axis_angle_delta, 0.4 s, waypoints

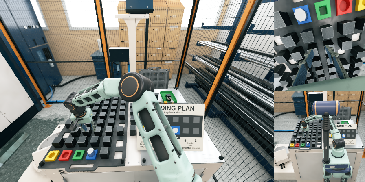R 495 419 106, 20 3 -98, -3 100 2, 47. Base. Camera 9 131 706, 84 -4 -54, -5 -100 0

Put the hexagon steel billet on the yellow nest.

position: 10.0 -11.1 0.2; rotation: 0.17 -0.80 0.58 7.4
base: 0.0 0.0 0.0
